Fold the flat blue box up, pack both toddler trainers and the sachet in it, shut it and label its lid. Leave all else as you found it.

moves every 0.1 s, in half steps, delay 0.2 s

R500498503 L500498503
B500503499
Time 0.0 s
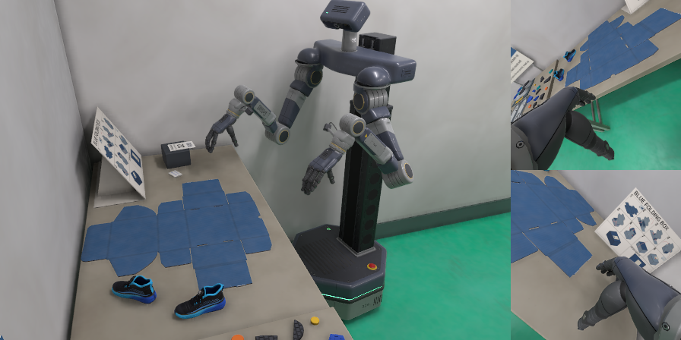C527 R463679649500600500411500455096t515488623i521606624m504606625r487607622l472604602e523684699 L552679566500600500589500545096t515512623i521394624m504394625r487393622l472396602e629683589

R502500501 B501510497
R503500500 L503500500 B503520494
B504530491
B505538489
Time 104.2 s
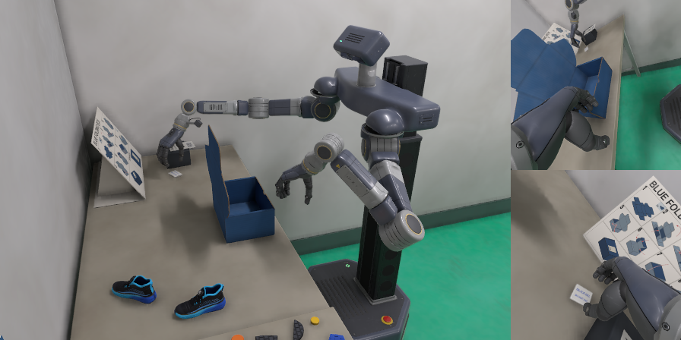C527 R410693646500600500427500432054t515513624i521581626m504581625r488583621l473584609e502648683 L530672534500600500577500436063t515492625i521414626m504415625r488414622l473412609e598670483

R500500500
hold
hold
hold
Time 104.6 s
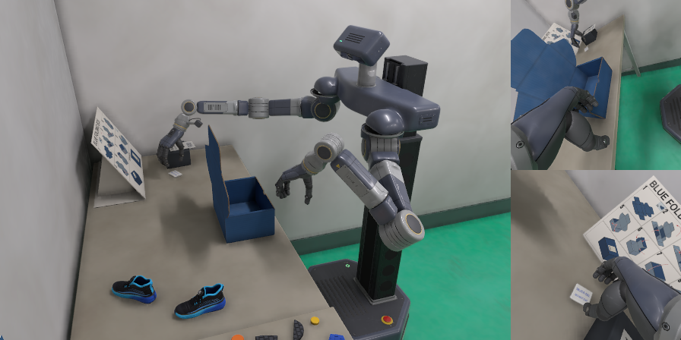C527 R410693646500600500426500432054t515513624i521581626m504581625r488583621l473584609e502648683 L530672534500600500577500436063t515492625i521414626m504415625r488414622l473412609e598670483

R503514500
R503530500
R503536500
R503534500
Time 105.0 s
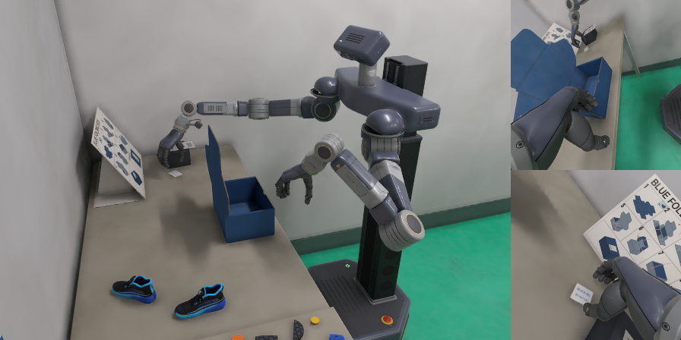C527 R410695646500600500427500432054t515513624i521581626m504581625r488583621l473584609e502649682 L530672534500600500577500436063t515492625i521414626m504415625r488414622l473412609e598670483

R503534500
R503532500
R503524500
R502514501
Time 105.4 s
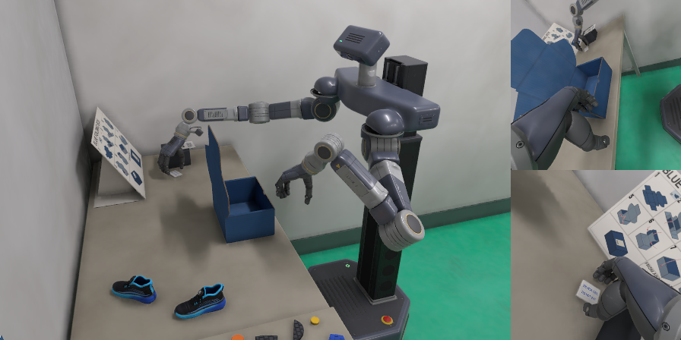C527 R410703646500600500427500432054t515513624i521581626m504581625r488583621l473584609e503653681 L530672534500600500577500436063t515492625i521414626m504415625r488414622l473412609e598670483

R502506501
hold
hold
hold
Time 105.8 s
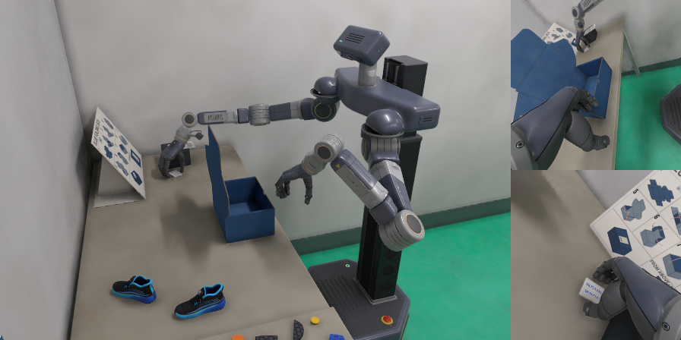C527 R410706646500600500427500432054t515513624i521581626m504581625r488583621l473584609e503655681 L530672534500600500577500436063t515492625i521414626m504415625r488414622l473412609e598670483

hold
R504498501
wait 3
Rt500505500i500495500m500495500r500495500l500493500
hold
Rt500505500i500495500m500495500r500495500l500494500
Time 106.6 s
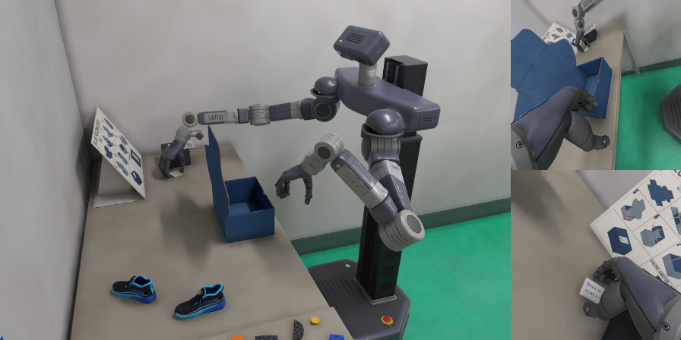C527 R410706646500600500427500432054t515513624i521581626m504581625r488582621l473583609e503655681 L530672534500600500577500436063t515492625i521414626m504415625r488414622l473412609e598670483

Rt500504500i500495500m500495500r500495500l500494500
Rt500504500i500494500m500495500r500495500l500494500
Ri500494500m500495500r500495500l500494500
Rt500504500i500494500m500495500r500495500l500495500
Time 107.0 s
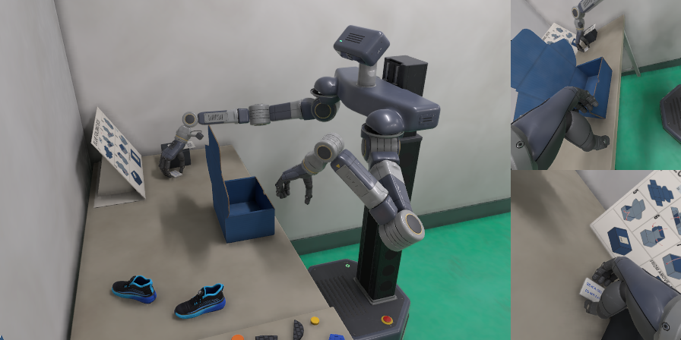C527 R410706646500600500427500432041t515519624i521575626m504574625r488576621l473575609e503655681 L530672534500600500577500436063t515492625i521414626m504415625r488414622l473412609e598670483

Rt500504500i500494500m500495500r500496500l500495500
Rt500504500i500494500m500495500r500496500l500495500
Rt500505500i500493500m500495500r500496500l500495500
Rt500506500i500493500m500495500r500496500l500496500
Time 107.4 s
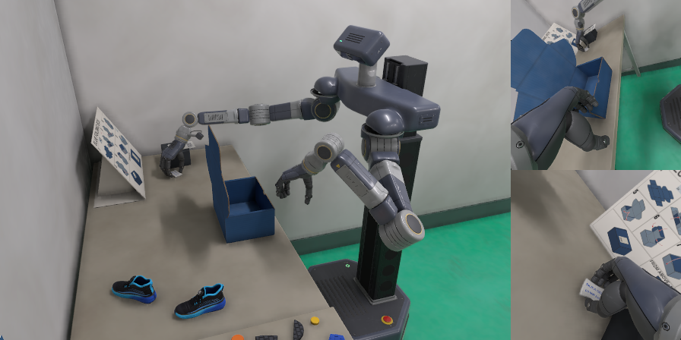C527 R410706646500600500427500432033t515521624i521569626m504570625r488570621l473569609e503655681 L530672534500600500577500436063t515492625i521414626m504415625r488414622l473412609e598670483

Rt500506500i500492499m500495500r500496500l500496500
Rt500507500i500491499m500494500r500496500l500496500
Rt500508499i500491499m500494499r500496500l500496500
Rt500504499m500494499r500496500l500496500
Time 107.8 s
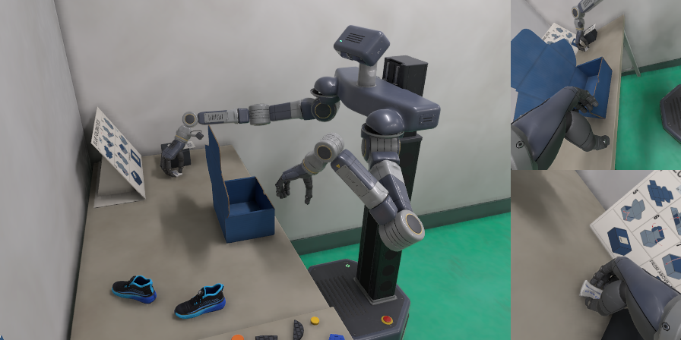C527 R410706646500600500427500432025t515524625i521563626m504564626r488565621l473563609e503655681 L530672534500600500577500436063t515492625i521414626m504415625r488414622l473412609e598670483

Ri500492499m500494499r500496500l500496500
Ri500493499m500495500r500496500l500496500
Ri500493499m500495500r500496500l500496500
Ri500493499m500495500r500495500l500496500
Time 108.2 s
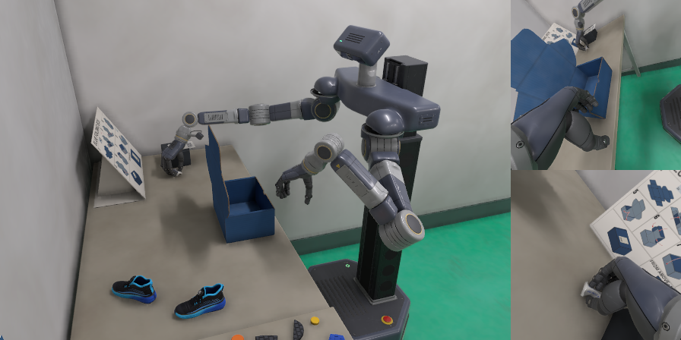C527 R410706646500600500427500432016t515526625i521555626m504558625r488560621l473558609e503655681 L530672534500600500577500436063t515492625i521414626m504415625r488414622l473412609e598670483

Ri500494499m500494500r500495500l500496500
Rm500494500r500495500l500496500
Rm500494500r500495500l500496500
Rt500507499m500498499r500493500
